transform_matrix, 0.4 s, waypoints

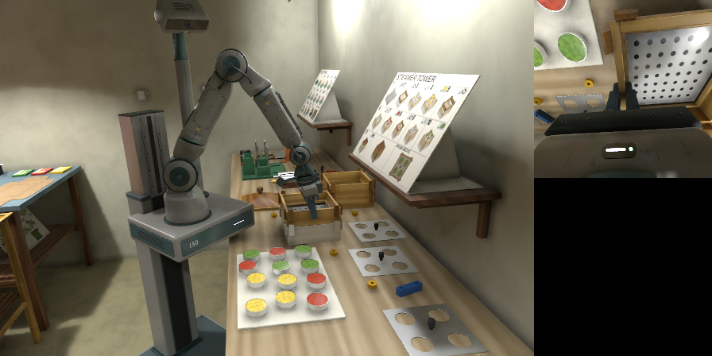R 383 292 108, 12 13 -99, -73 68 0, 9. Base. Camera 1078 -683 615, -65 70 -29, 74 67 -6
matrix: -0.675 -0.729 0.118 0.383 -0.718 0.685 0.125 0.292 -0.172 0.000 -0.985 0.108; gripper: 0.009
base: 0.000 0.000 0.000

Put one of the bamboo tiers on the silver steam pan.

matrix: -0.674 -0.729 0.118 0.383 -0.718 0.685 0.125 0.292 -0.172 0.000 -0.985 0.108; gripper: 0.038
